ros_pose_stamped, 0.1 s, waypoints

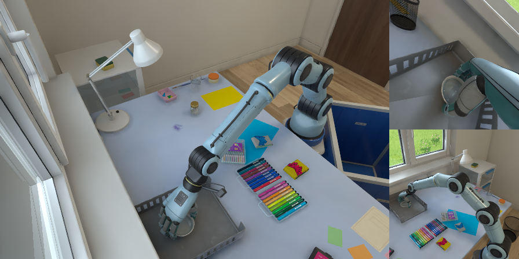R 715 715 27, 0 0 -100, 50 87 0, 75, tips 18 9 148, 25 101 149, 4 102 149, -15 97 144, -33 99 130. Camera 567 1114 903, 18 -70 -70, -97 -24 -1
pose: {position: {x: 0.7149, y: 0.7149, z: 0.0270}, orientation: {x: 0.259, y: 0.966, z: 0.000, w: 0.000}}
gripper: {position: 0.0753}
thumb: {thumb_x: 0.0185, thumb_y: 0.0086, thumb_z: 0.1478}
index: {index_x: 0.0246, index_y: 0.1009, index_z: 0.1492}
middle: {middle_x: 0.0044, middle_y: 0.1024, middle_z: 0.1493}
ring: {ring_x: -0.0146, ring_y: 0.0970, ring_z: 0.1442}
little: {little_x: -0.0329, little_y: 0.0987, little_z: 0.1300}

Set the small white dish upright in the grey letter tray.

pose: {position: {x: 0.7149, y: 0.7157, z: 0.0271}, orientation: {x: 0.260, y: 0.966, z: -0.001, w: -0.002}}
gripper: {position: 0.0603}
thumb: {thumb_x: 0.0184, thumb_y: 0.0187, thumb_z: 0.1478}
index: {index_x: 0.0244, index_y: 0.0954, index_z: 0.1492}
middle: {middle_x: 0.0045, middle_y: 0.0985, middle_z: 0.1491}
ring: {ring_x: -0.0144, ring_y: 0.0948, ring_z: 0.1443}
little: {little_x: -0.0329, little_y: 0.0990, little_z: 0.1300}
